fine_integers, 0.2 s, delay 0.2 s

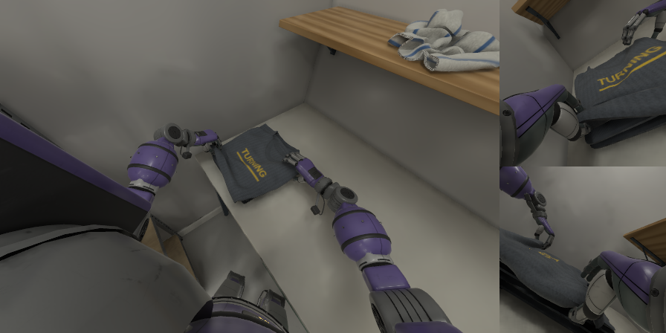R 488 31 869, 38 60 -70, 38 59 71, 64, tips 15 8 124, 21 87 125, 4 87 125, -13 85 122. L 455 350 871, 18 -9 -98, -89 42 -20, 3, tips 17 -38 124, 24 -57 125, 4 -55 126, -13 -50 122. Base. Head 23 54. Camera 72 28 1423, 54 23 -81, 39 -92 0
48820,3106,86888,7582,26036,10929,6420,1486,753,12445,2073,8654,12542,372,8692,12493,-1253,8456,12152,45472,34971,87111,-16185,25582,-2582,275,1660,-3823,12394,2356,-5661,12533,443,-5534,12625,-1296,-5032,12187,0,0,0,3982,9505

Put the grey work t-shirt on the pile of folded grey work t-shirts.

48494,2591,86456,7581,26037,10932,5108,1522,1411,12448,2070,7973,12541,375,7998,12496,-1254,7842,12155,45461,34970,87060,-16189,25590,-2573,0,1873,-6663,11041,1999,-3926,11746,462,-4383,12013,-1233,-4939,12159,-14,-12,-2,3980,9505
